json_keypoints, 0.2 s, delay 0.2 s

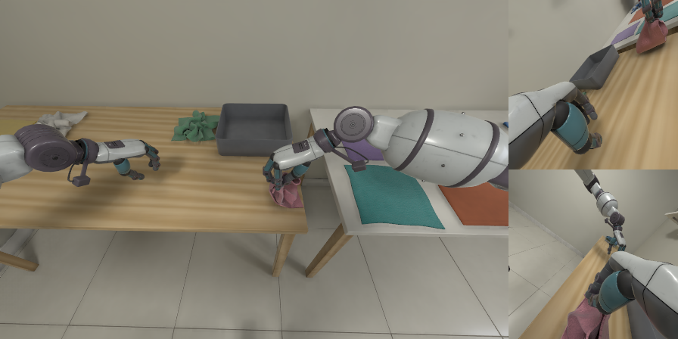R 563 -74 931, 0 22 -97, -6 97 22, 0, tips 19 50 152, 31 58 153, 6 68 154. L 637 364 906, 17 0 -98, -75 64 -13, 31, tips 22 -33 153, 30 -84 154, 6 -84 154. Base. Head 0 49. Camera 212 0 1395, 66 0 -75, 0 -100 0
{"right": {"points": [563.1, -100.5, 1048.4, 563.1, -83.5, 929.2, 562.0, -64.1, 933.6], "thumb": [19.0, 50.2, 152.4], "index": [31.0, 58.1, 153.5], "middle": [6.0, 67.6, 154.5]}, "left": {"points": [616.3, 363.9, 1023.8, 618.1, 379.9, 902.2, 656.3, 347.4, 909.0], "thumb": [21.5, -32.7, 153.1], "index": [29.9, -83.7, 154.1], "middle": [5.6, -83.5, 154.1]}, "base": [0.0, 0.0, 0.000], "head": [-0.001, 0.851]}

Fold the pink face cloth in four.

{"right": {"points": [573.6, -96.4, 1089.2, 573.6, -83.4, 969.5, 572.5, -63.8, 973.3], "thumb": [24.9, 76.2, 141.3], "index": [28.1, 41.5, 145.9], "middle": [6.6, 57.8, 149.4]}, "left": {"points": [616.4, 364.0, 1023.6, 618.0, 380.2, 902.0, 656.6, 347.4, 908.9], "thumb": [21.6, -32.2, 152.8], "index": [30.2, -84.6, 153.8], "middle": [5.9, -83.5, 154.3]}, "base": [-0.1, 0.0, 0.000]}
